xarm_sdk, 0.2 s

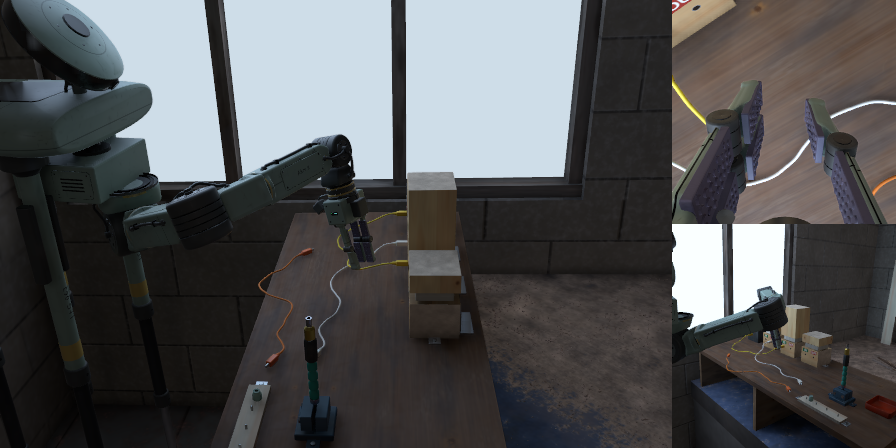R 708 111 97, 25 -9 -96, -34 -94 0, 30. Base. Camera 1039 -1153 768, -26 87 -41, 96 27 -5
arm.set_servo_cartesian([708.0, 110.9, 97.1, -179.9, -15.3, -20.2])
arm.set_gripper_position(216)
base.move(0.0, 0.0, 0.0)

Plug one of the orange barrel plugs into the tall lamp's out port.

arm.set_servo_cartesian([694.1, 79.8, 97.7, -179.9, -15.3, -29.3])
base.move(0.1, 0.0, 0.0)
